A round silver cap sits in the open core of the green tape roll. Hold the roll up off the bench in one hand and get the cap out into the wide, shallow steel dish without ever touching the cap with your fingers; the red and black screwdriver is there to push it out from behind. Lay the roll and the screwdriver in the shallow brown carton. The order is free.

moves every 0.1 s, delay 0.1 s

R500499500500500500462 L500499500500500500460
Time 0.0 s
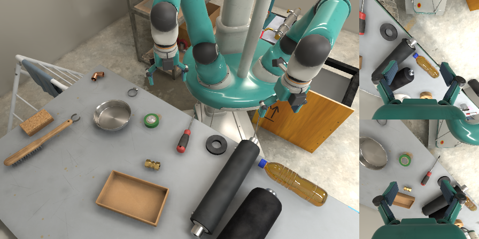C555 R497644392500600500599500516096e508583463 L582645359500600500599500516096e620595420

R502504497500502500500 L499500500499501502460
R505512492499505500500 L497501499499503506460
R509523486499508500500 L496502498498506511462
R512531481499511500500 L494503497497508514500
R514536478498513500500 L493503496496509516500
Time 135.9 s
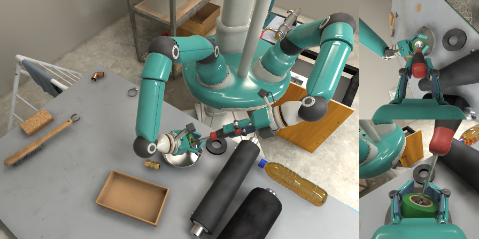C555 R526684357576553539539511409049e495616395 L548657350421561508561579505028e625605408

hold
hold
hold
hold
hold
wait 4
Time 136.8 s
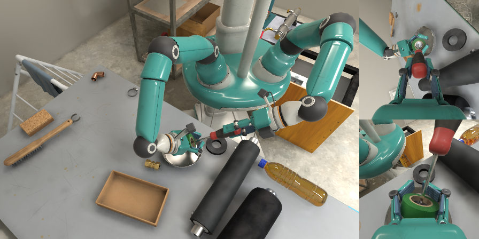C555 R526684357576553539539511409049e495616395 L548657350421561508561579505028e625605408

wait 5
L493506505
L497503505
L500501504
L503500504
L504498503
L506496502
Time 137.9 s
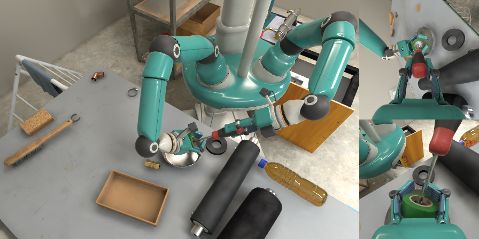C555 R528683357575554539540510409049e496615395 L549656350421561508562578505028e626605409

R504496501501500498500 L510498504499499505500
R505495502502501495500 L513503508498496510500
R506495503502501494500 L514507509497494512500
R506495503502501494500 L512508510497494511500
R506495503503501494500 L511509510497495510500
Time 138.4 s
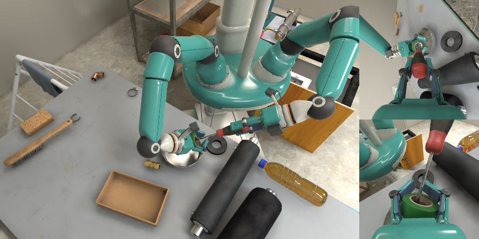C555 R530682357577549540540510409049e496616395 L554658353415552503552585506028e633601412

R506495502503501494500 L510510510497495511500
R506495502503500494500 L509510510496495511500
R505495503502500495500 L508510509497495510500
R503497502501500497500 L503506505498497506500
R501498501 L497502502
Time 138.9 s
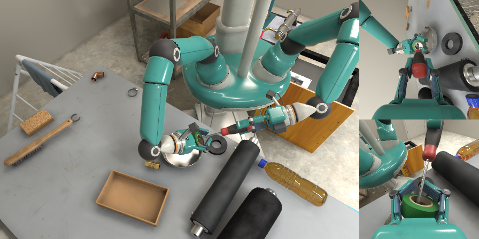C555 R533680358582539541541510409049e496617394 L559664358407535492534594505028e641600414

L493501500
L491501500
L490502500
R503498501500500500500 L488502500
R505497502 L487503500
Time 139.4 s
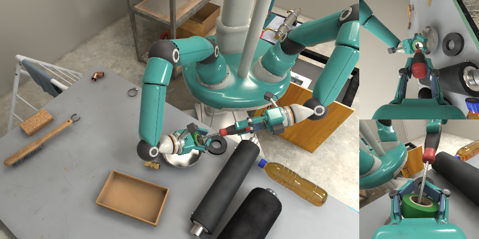C555 R532680358583537541540510409049e495618394 L558665358406533491533594505028e640601413

R507497502 L486503500
L486504500500499500500
L485504500
L485504501
L485504501
